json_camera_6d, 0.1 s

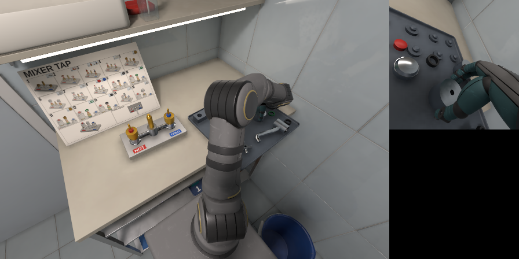R 294 -74 787, 1 64 77, 22 -75 62, 61, tips 12 2 104, 20 76 105, 5 76 105. Base. Head -34 50. Camera 591, 0 -64 -76
{"arm": {"position": [0.294, -0.074, 0.787], "rotation": [-0.976, -0.163, 0.143, 0.217, -0.751, 0.623], "gripper": 0.061, "thumb": [0.012, 0.002, 0.104], "index": [0.020, 0.076, 0.105], "middle": [0.005, 0.076, 0.105]}, "base": [0.000, 0.000, 0.000], "head": [-0.600, 0.871]}

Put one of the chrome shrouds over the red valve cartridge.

{"arm": {"position": [0.294, -0.074, 0.787], "rotation": [-0.976, -0.164, 0.144, 0.218, -0.752, 0.622], "gripper": 0.060, "thumb": [0.012, 0.005, 0.104], "index": [0.020, 0.073, 0.105], "middle": [0.005, 0.074, 0.105]}, "base": [0.000, 0.000, 0.000], "head": [-0.602, 0.872]}
